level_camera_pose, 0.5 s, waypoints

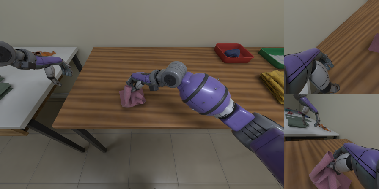R -44 399 331, -38 92 -8, -63 -19 75, 0, tips 24 56 121, 22 68 125, 7 46 123, -12 50 119. L -348 343 362, 0 100 0, -22 0 -97, 50, tips 15 -15 124, 21 -79 125, 4 -80 126, -13 -80 121. Base. Head 0 52. Camera 507, 0 78 62, 100 0 0
R489600333462592492437481575000t500500500i500500500m500500500r500500500 L413586340500600500478500403050t500500500i500500500m500500500r500500500 B500500500 E500500

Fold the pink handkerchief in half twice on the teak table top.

R490600330467594504448478582000t497531478i498477492m498494497
